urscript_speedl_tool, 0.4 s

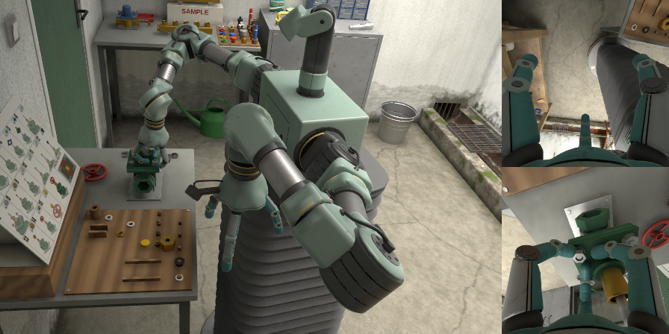R -250 854 1206, -9 99 7, -78 -12 61, 25, tips 0 -24 134, 17 8 132, -17 10 132. L 28 600 629, 0 100 0, -73 0 69, 142, tips 0 82 147, 71 -41 147, -71 -41 147. Base. Camera 967, 5 57 82, 100 -9 0

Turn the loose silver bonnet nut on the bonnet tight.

speedl(in_tool([-0.057, -0.066, -0.006, 0.00, 0.00, 0.00]), a=5) # right
rq_move(216) # right
set_thumb([0.000, 0.000, 0.000]) # right
set_index([0.003, -0.001, -0.001]) # right
set_middle([0.003, 0.001, 0.001]) # right
speedl(in_tool([0.007, 0.003, 0.002, 0.00, 0.00, 0.00]), a=5) # left
rq_move(0) # left
set_thumb([0.000, 0.000, 0.000]) # left
set_index([0.000, 0.000, 0.000]) # left
set_middle([0.000, 0.000, 0.000]) # left
set_base([0.002, -0.001, 0.001])
